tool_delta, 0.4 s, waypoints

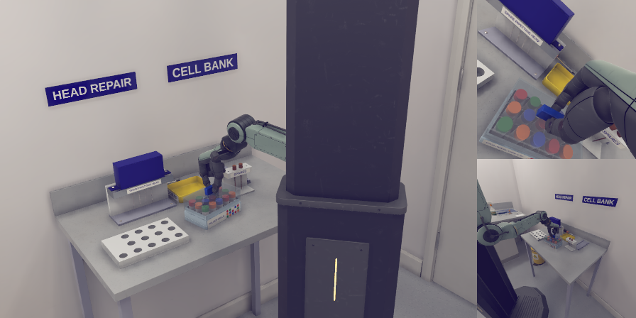R -109 719 1438, -3 100 2, -66 -4 75, 0, tips 20 43 148, 22 71 150, 8 54 76, -14 48 71. Base. Camera 821, -1 40 92, 100 4 0

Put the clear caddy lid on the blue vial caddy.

R499498519501500500503t500498500i500502499m500499501r500501499 B500500500
